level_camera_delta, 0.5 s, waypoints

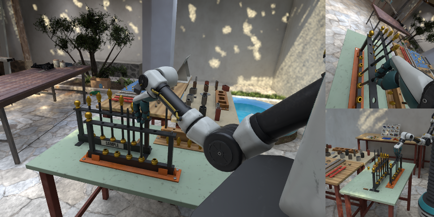R -78 335 696, -3 100 1, -72 -3 70, 2, tips 15 36 125, 22 52 126, 4 54 125, -12 47 122, -27 49 110. Base. Camera 585, 1 38 93, 100 -4 0

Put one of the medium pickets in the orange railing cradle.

R500512500500500500498t501512496i499492497m500496498r500500500l500500500 B500500500
